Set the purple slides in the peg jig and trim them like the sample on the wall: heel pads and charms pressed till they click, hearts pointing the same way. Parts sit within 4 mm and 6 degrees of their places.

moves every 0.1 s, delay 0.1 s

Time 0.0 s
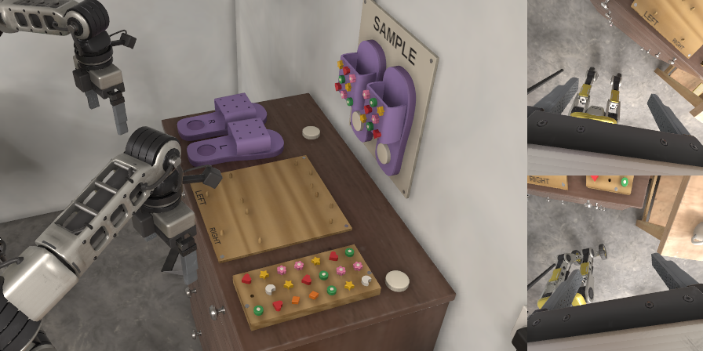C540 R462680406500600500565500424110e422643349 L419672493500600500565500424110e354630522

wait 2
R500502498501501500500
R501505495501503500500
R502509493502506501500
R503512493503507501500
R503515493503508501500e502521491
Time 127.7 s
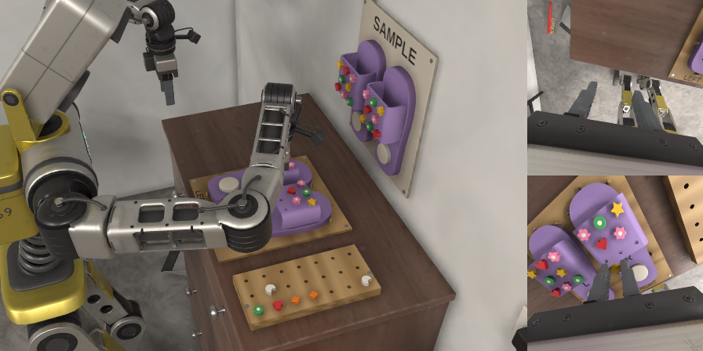C540 R506710489500600500499500400018e493670420 L439698556500600500532500405056e376649592

Re500500504
hold
R500500499
hold
hold
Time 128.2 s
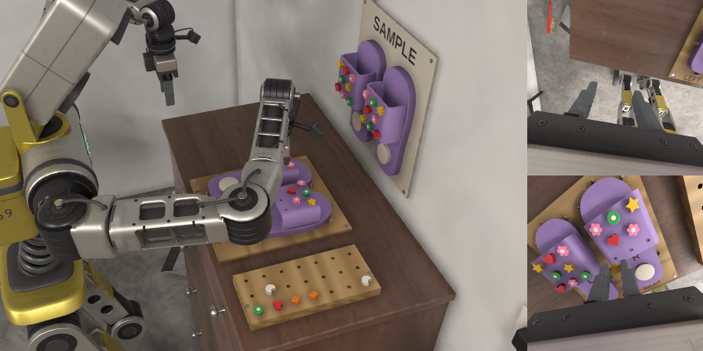C540 R506710492500600500502500400018e493670422 L439698556500600500532500405056e376649592

R501507500
R501514500
R500514500
R500511500
R500511500
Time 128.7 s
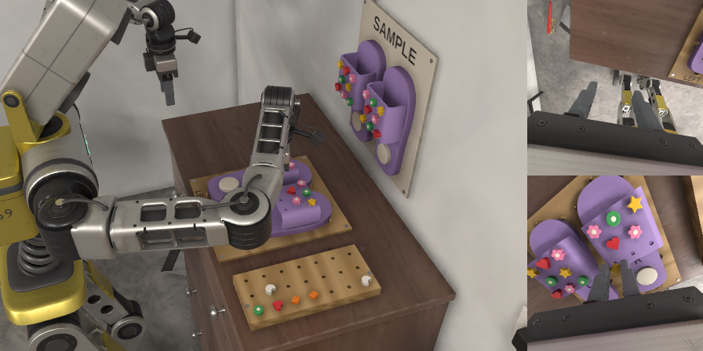C540 R506715492500600500502500400018e493672422 L439698556500600500532500405056e376649592

R500511500
R500510500
R500509500
R500510500
hold
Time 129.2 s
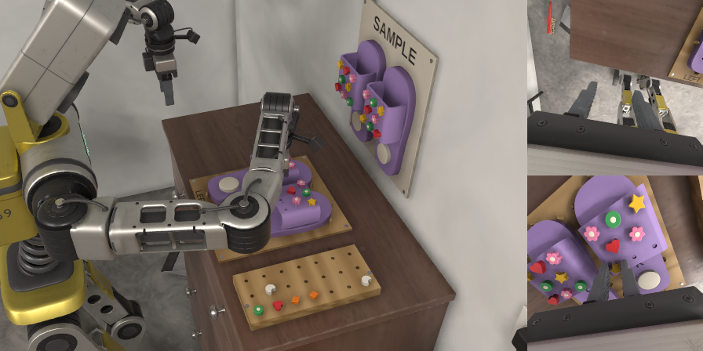C540 R506718492500600501502501400018e493674422 L438698556500600500532500405056e376649592

hold
R500505500
R500501500499499500510
R500500500500499500504
R500499500500500500500
hold
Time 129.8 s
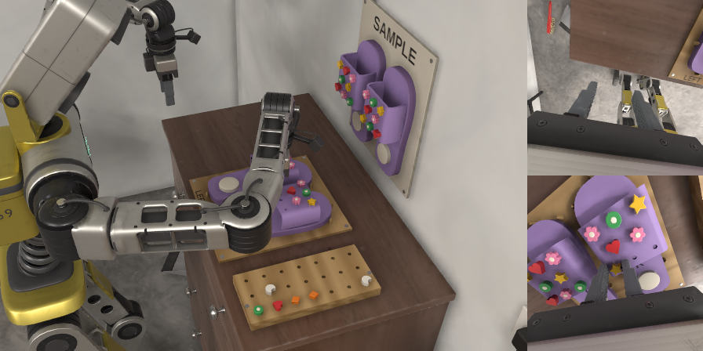C540 R506718492500600500503500400022e493674422 L439699556500600500533500405056e376649592

R500498500
R500490499
R500481495500499500503
R500483478500497500500e499490478
R500492461500495500500
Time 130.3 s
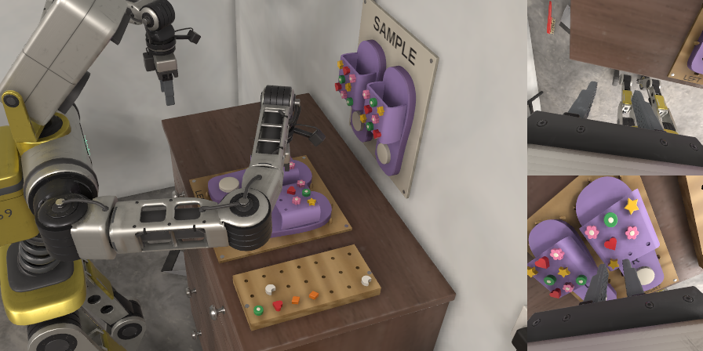C540 R506713490500600500504500400025e493672421 L439698556500600500533500405056e376649592

R500500451500494500500
R499505449500493500500
R499507449500493501500
R500509449500493501500
R500510449499493500500
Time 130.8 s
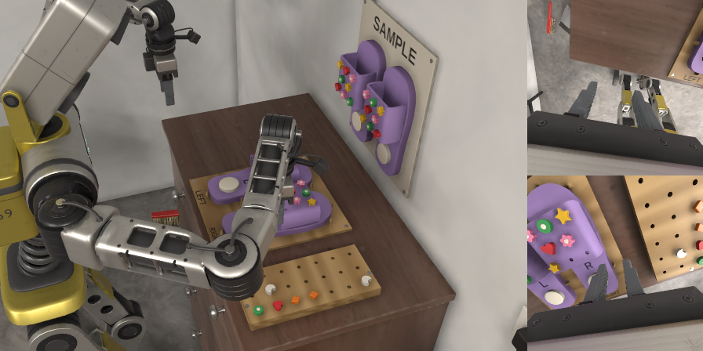C540 R506714462500600501516500401025e489673396 L439698556500600500532500405056e376649592

R500511450499494500500
R500512450500494501500e475502459
R500512450500493501500
R500511451500493500500
R500510455499494500500
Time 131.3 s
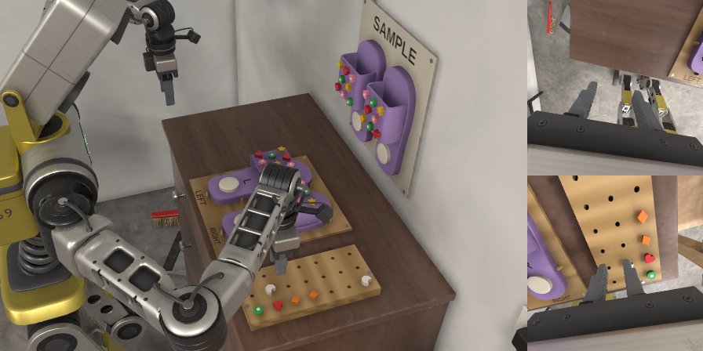C540 R507720434500600501529501404025e476676372 L439698556500600500532500405056e376649592

R499507466499496500500
R500505477500497500500
R500503488
hold
hold
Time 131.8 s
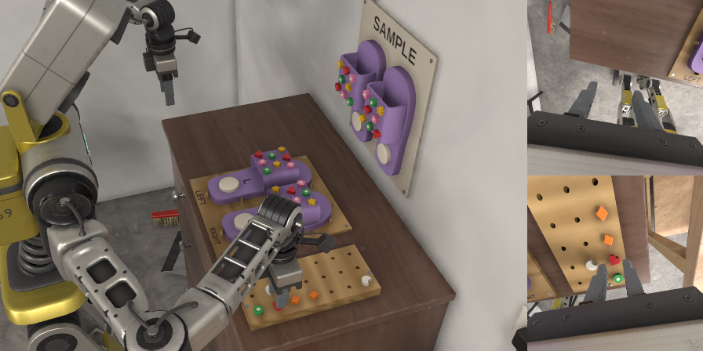C540 R507723420500600500535500406025e465676361 L439698556500600500533500405056e376649592

hold
R500507500
R500514500
R501516500
R500513500
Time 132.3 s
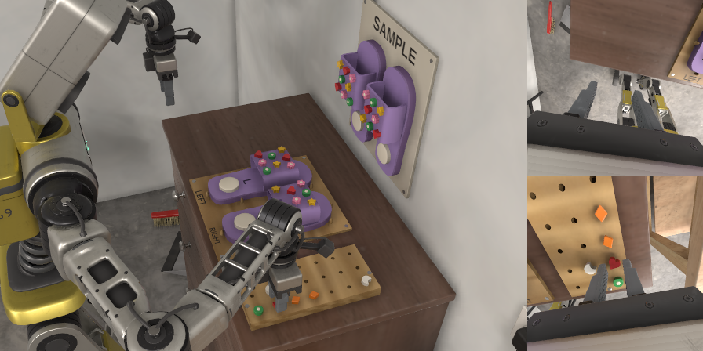C540 R507727420500600500535500406025e465677361 L439698556500600500532500405056e376649592

R500507501500499500500
R500503500
hold
R500500500500500500475
hold
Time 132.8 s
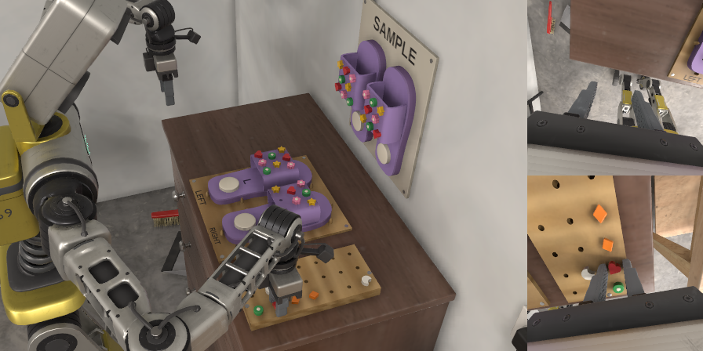C540 R507730420500600500535500407025e465678361 L439698556500600500532500405056e376649592

hold
hold
R500498500
R500489500
R500479502
R501474515499495500500
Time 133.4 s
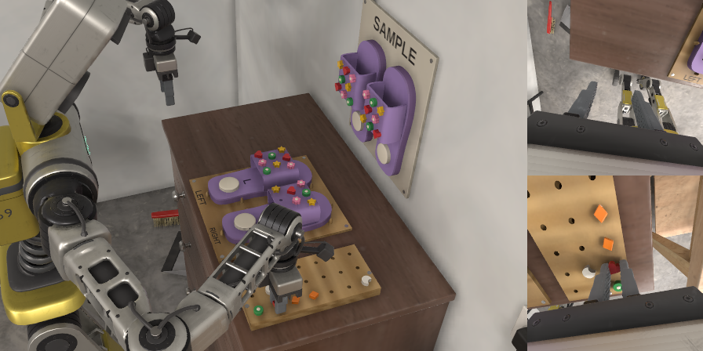C540 R507728420500600500536500407016e465677361 L439698556500600500532500405056e376649592

R503475530499489500500
R505481541500485500500e530495528
R505488547500483500500e531495534
R505490549500483500500e528496538
R505491550500483500500e527494542
